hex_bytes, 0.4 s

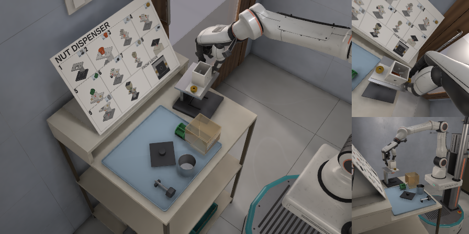R 115 976 940, 0 100 0, -76 0 65, 7, tips 21 46 177, 23 86 179, 10 63 99, -14 59 88, -31 58 79. Camera 1138, 0 81 59, 100 0 0

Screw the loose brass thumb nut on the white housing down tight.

800800800800800800E577A877980E824882810800800800800800800800800800
